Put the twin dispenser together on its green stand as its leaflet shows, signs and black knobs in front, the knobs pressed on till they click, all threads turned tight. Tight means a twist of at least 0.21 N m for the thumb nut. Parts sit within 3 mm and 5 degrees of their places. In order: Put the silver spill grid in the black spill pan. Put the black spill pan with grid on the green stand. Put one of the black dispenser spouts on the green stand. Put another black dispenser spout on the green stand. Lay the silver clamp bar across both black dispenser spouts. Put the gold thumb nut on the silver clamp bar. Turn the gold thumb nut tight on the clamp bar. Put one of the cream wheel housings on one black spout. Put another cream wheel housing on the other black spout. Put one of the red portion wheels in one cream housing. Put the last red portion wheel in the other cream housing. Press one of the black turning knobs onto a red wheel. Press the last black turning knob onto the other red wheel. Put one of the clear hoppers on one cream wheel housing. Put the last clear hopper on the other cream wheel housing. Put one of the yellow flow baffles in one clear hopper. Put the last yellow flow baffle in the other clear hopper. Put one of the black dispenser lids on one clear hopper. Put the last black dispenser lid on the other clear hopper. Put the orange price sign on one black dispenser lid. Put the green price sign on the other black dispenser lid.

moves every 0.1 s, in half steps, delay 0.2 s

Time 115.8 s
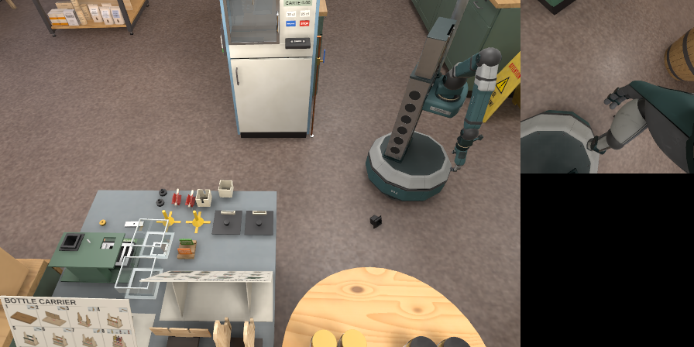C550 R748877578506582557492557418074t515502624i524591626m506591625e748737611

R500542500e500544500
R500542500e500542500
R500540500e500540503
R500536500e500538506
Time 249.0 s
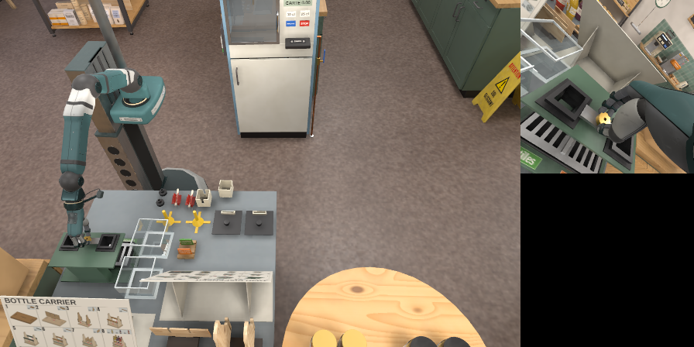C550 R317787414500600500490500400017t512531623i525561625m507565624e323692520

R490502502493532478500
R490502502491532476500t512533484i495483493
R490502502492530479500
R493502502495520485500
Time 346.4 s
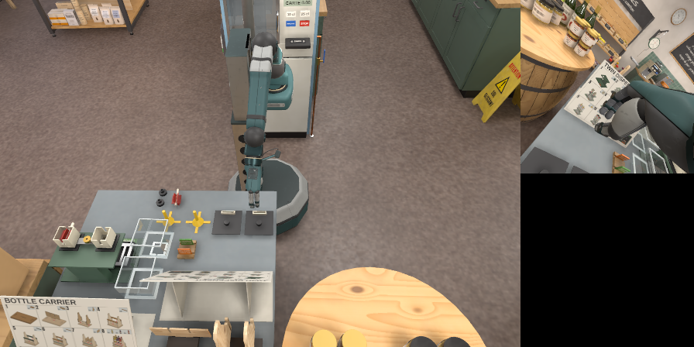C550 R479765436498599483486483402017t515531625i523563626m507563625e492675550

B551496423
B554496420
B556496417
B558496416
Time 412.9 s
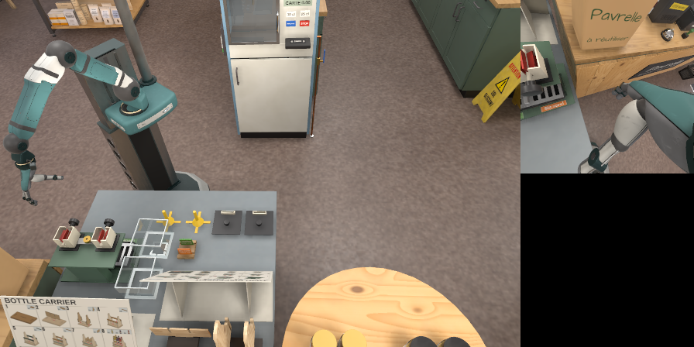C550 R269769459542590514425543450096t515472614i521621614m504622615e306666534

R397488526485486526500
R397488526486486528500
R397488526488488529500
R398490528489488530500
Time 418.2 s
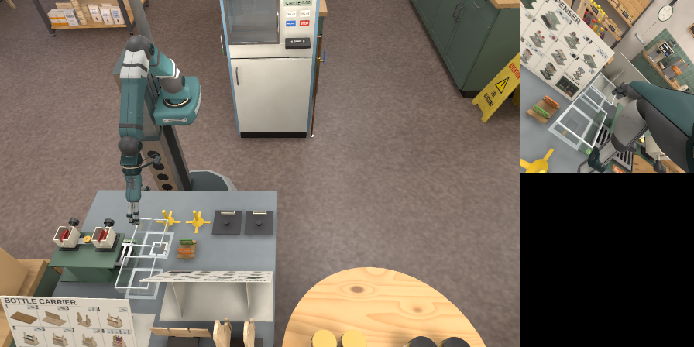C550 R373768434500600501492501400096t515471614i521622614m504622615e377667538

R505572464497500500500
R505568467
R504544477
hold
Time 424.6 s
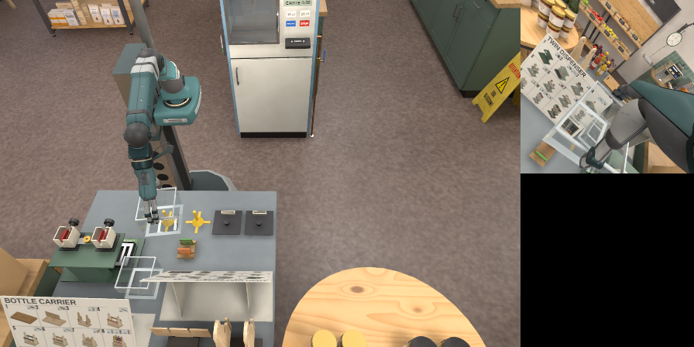C550 R400733413500600501508501400096t516481619i521612620m504612623e387675529

B461500492
B451500490
B443501488
B437501486
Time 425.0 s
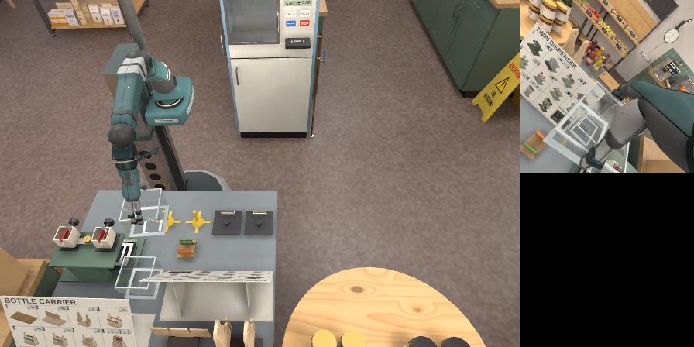C550 R385733412500600501506501400096t515481619i521612620m504612623e375675529

B433501486
B431501487
B431501486
B433501487
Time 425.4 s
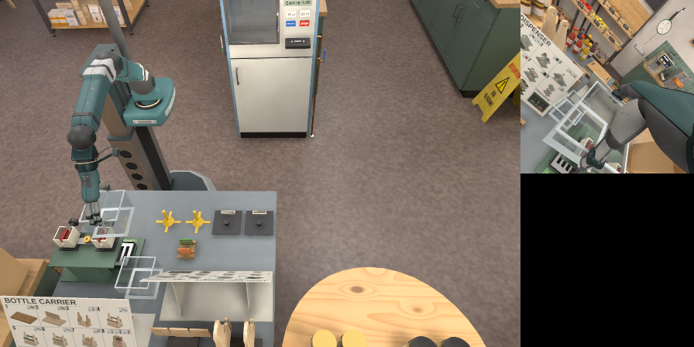C550 R351733412500600501502501400096t515481619i521612620m504612623e348675529

Rt500513504 B437501488
B444501489
B453500491
B463500493
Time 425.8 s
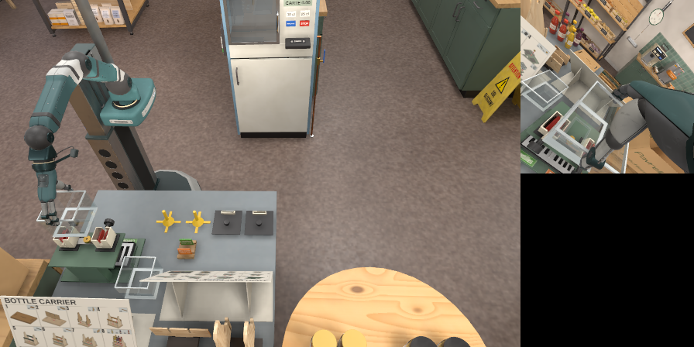C550 R317733413501600501498501400096t515481619i521612620m504611623e318675530

B474500495
B485500496
hold
hold
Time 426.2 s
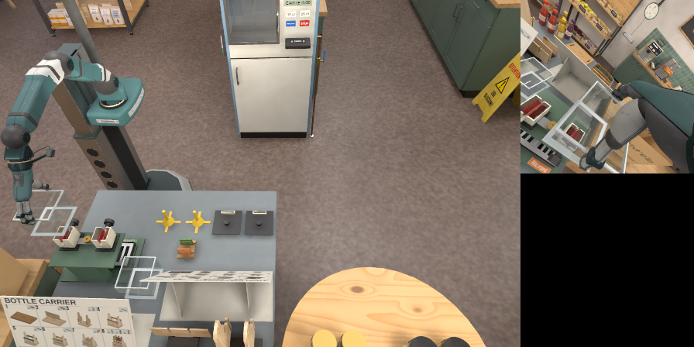C550 R300733414501600501497501400096t515480619i521612620m504611623e301675531

hold
hold
hold
R501524498
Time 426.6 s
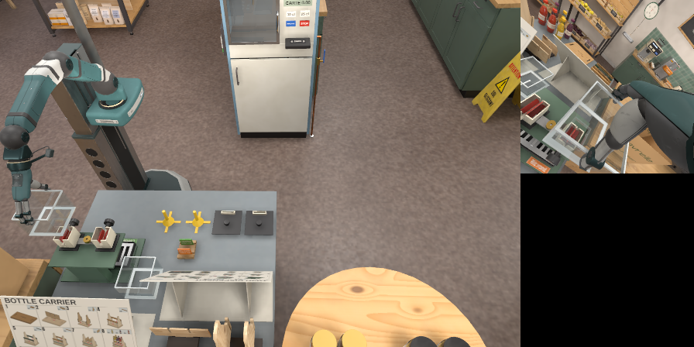C550 R300733414500600501497501400096t515480619i521612620m504611623e299675532

R503544500
R501538498
R500512500
hold
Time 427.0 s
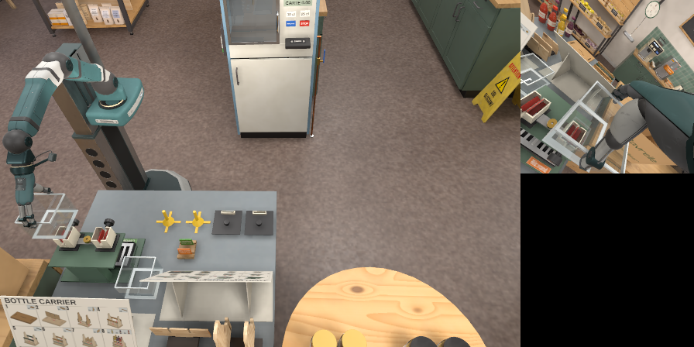C550 R300739414500600501497501400096t515480619i521612620m504611623e299675531

hold
hold
hold
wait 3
R497502500
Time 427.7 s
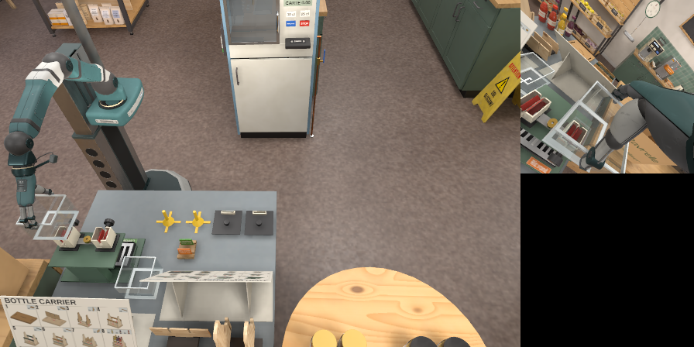C550 R300740414500600501497501400096t515480619i521612620m504611623e299675531

R497506500
R497512500
R500512500
R500514500
R500514500
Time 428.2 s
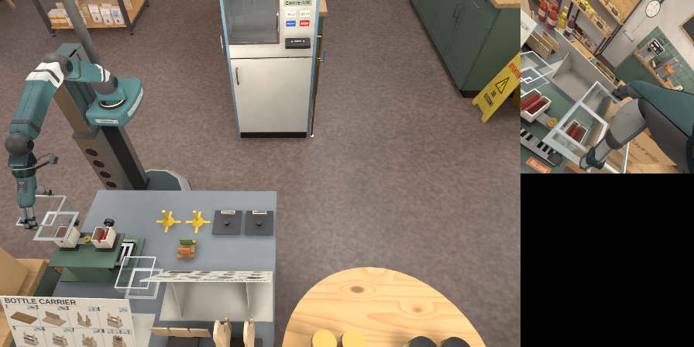C550 R299741414500600501497501400096t515480619i521612620m504611623e299676530

R499510502
hold
hold
hold
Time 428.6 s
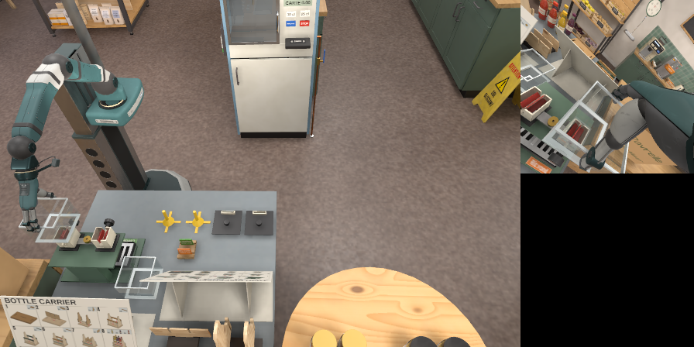C550 R299744414500600501496501400096t515480619i521612620m504611623e299676530

R500500500t500506502i499495502m500495501
Rt499500500i500500501m500500501
Rt500498499i500502499m500502499
Rt499496498i500503497m500504497
Rt502493495i500507494m500508493
Rt499493495i500509494m500508494
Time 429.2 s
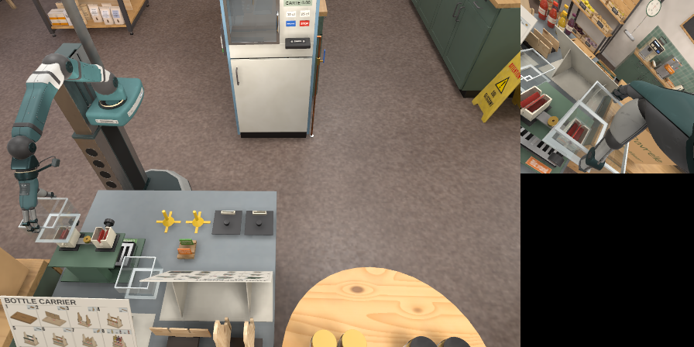C550 R299744414500600500496500400096t516478618i521614619m504613623e299676530

Rt497497497i500503498m500505496
Rt499500500
R502482501
R503450500t501501500i500500501
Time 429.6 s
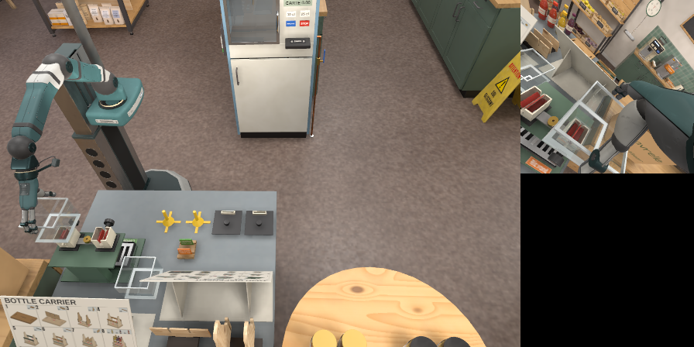C550 R299744414500600500496500400096t514472614i521621614m504621616e299676530

R521432497499496502500t500499499i500502499m500501499
R553440491499490502500
R581466486500486500500
R594496484500486500500
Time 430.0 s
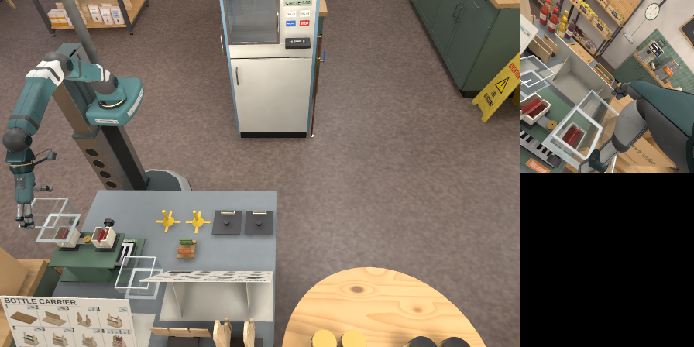C550 R302734414500600500499500400096t515472614i521621614m504622615e300675531

R584530486500488500500
R566564489500490500500
R550586491500492500500
R543594493500494500500
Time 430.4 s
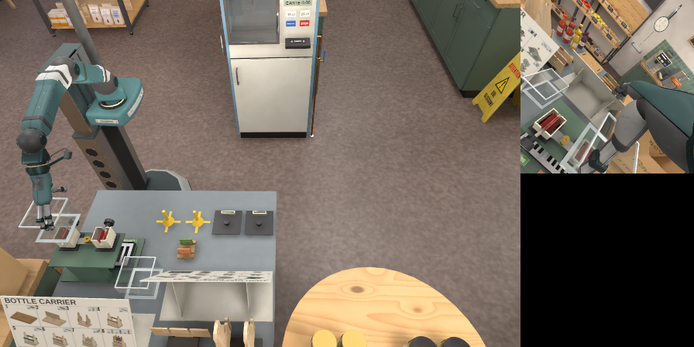C550 R319736411500600500508500400096t515471613i521622614m504622615e305679528

R542594494498494499500
R541596496498494499500
R539596495500494500500
R539596495500494500500
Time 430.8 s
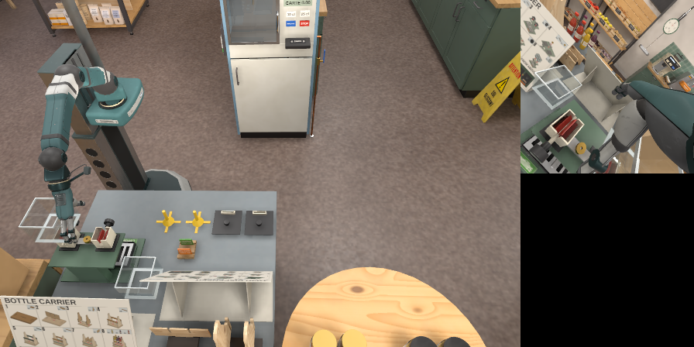C550 R328755409500600500513500401096t515471613i521622614m504622615e309684524

R531572495
R515536498
hold
R502500501
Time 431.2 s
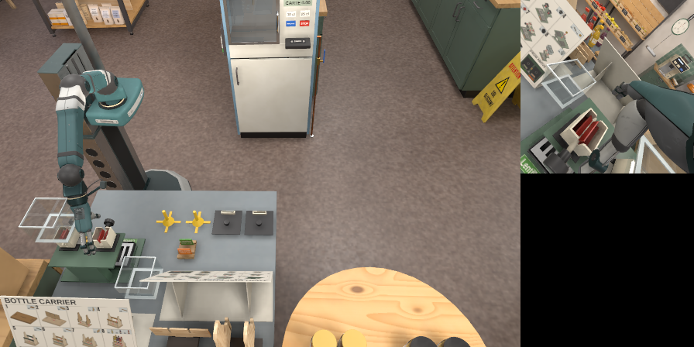C550 R334772408500600500516500401096t515471613i521622614m504622615e312691519

R502500501
B503500501
B512500502
B524500504
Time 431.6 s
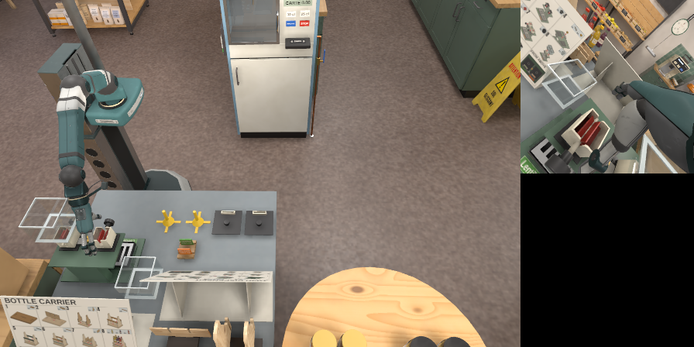C550 R335772408500600500516500401096t515471613i521622614m504622615e313692519

B538500506
B549500508
B558501509
B563501511
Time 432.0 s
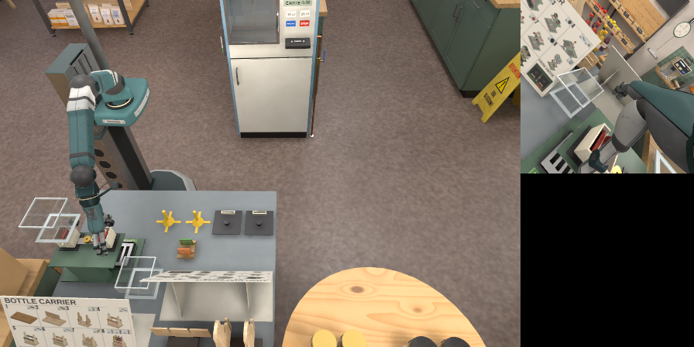C550 R348772407500600500517500401096t515471613i521622614m504622615e322692518

B567501510
B567501509
B565501509
B559501508
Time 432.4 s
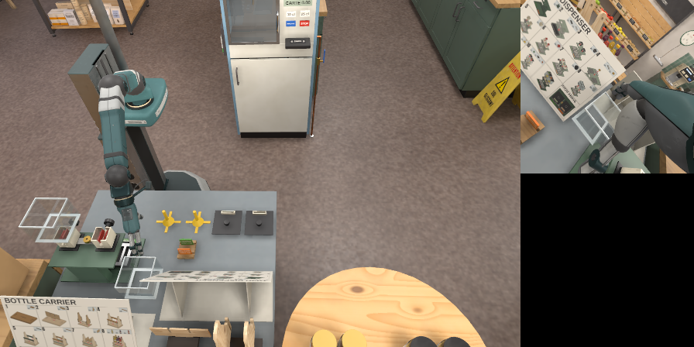C550 R380772407500600500520500402096t515471613i521622614m504622615e349692517

B551500507
B540500505
B527500504
B513500503
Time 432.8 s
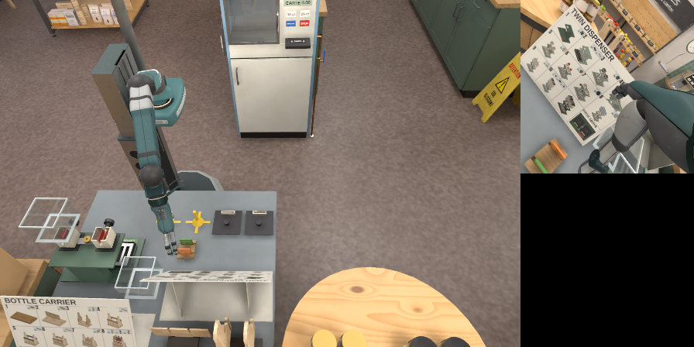C550 R407772407500600500522500402096t515471613i521622614m504622615e376692516

B505500494
B503500478
R498500499 B506500459
B509500444
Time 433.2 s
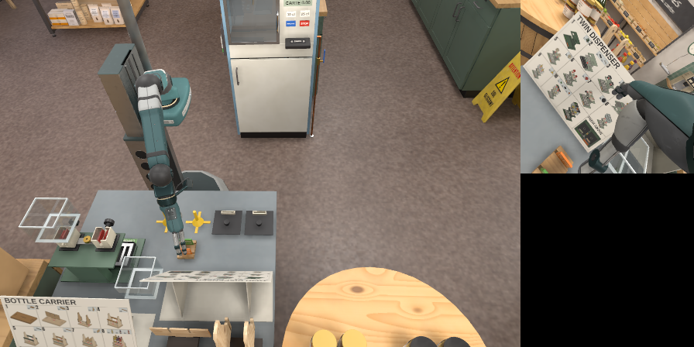C550 R411772406500600500522500402096t515471613i521622614m504622615e384692516

R498500499 B511499437
R499500502 B511499437
B510500446
B507500461
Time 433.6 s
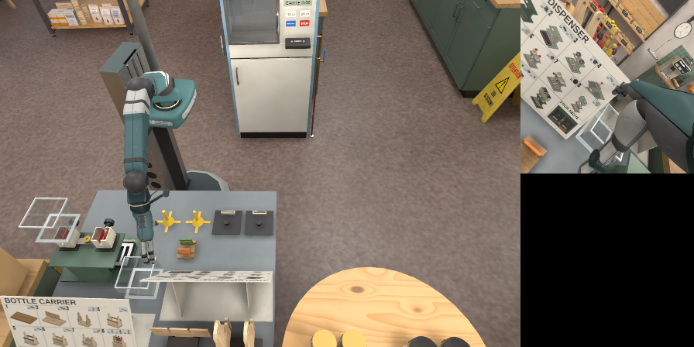C550 R385772398500600500506500400096t515471613i521622614m504622615e376692511

B503500480
R502500501
R503498500
hold
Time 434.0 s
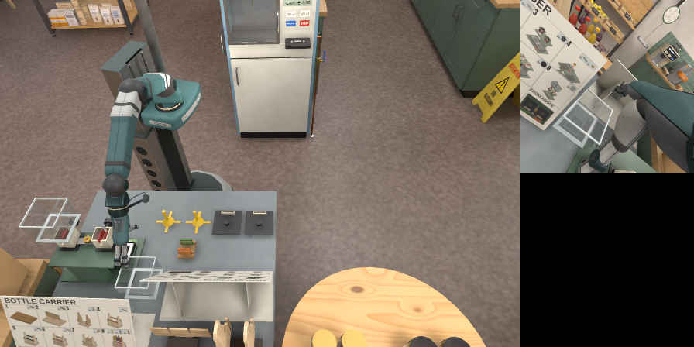C550 R369772396500600500496500400096t515471613i521622614m504622615e370692509

hold
hold
R500528476500500500500
R500558449
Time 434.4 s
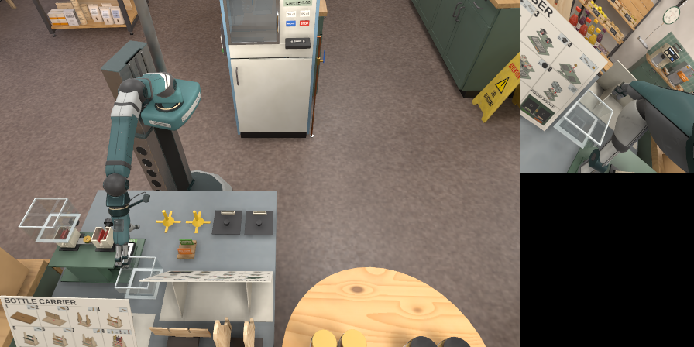C550 R370772396500600500497500400096t515471613i521622614m504622615e370692509

R500578433
R500570436
R500542463498502499500
R501516487
